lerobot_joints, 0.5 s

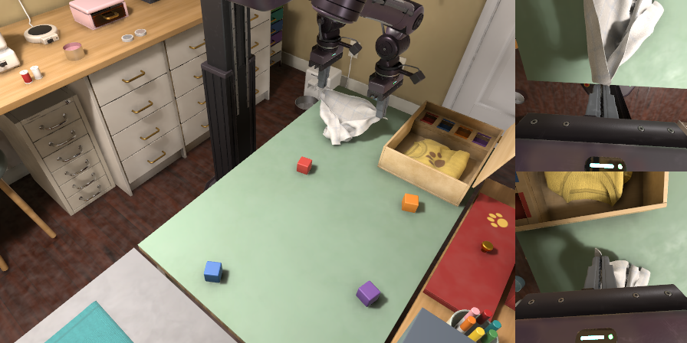R joints 82 -3 -113 80 -66 -10 -1, 427 64 102, 10 -1 -100, -10 -99 0, 2. L joints 80 20 -120 129 -69 -27 12, 220 73 118, -1 0 -100, -7 -100 0, 2. Torso joints 853. Base. Camera 688 -844 759, -44 54 -72, 79 62 -1
{"right_j1.pos": 81.6, "right_j2.pos": -2.5, "right_j3.pos": -113.2, "right_j4.pos": 79.7, "right_j5.pos": -65.9, "right_j6.pos": -10.2, "right_j7.pos": -1.2, "right_grip.pos": 2, "left_j1.pos": 80.4, "left_j2.pos": 19.9, "left_j3.pos": -119.7, "left_j4.pos": 128.7, "left_j5.pos": -68.6, "left_j6.pos": -27.1, "left_j7.pos": 11.9, "left_grip.pos": 2, "t1.pos": 852.7, "forward.pos": 0.0, "left.pos": 0.0, "turn_left.pos": 0.0}

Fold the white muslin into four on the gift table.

{"right_j1.pos": 87.7, "right_j2.pos": 1.9, "right_j3.pos": -111.9, "right_j4.pos": 86.0, "right_j5.pos": -68.0, "right_j6.pos": -7.1, "right_j7.pos": -1.5, "right_grip.pos": 0, "left_j1.pos": 85.6, "left_j2.pos": 15.0, "left_j3.pos": -116.5, "left_j4.pos": 130.8, "left_j5.pos": -71.0, "left_j6.pos": -20.4, "left_j7.pos": 19.2, "left_grip.pos": 0, "t1.pos": 853.3, "forward.pos": 0.0, "left.pos": 0.0, "turn_left.pos": 0.0}
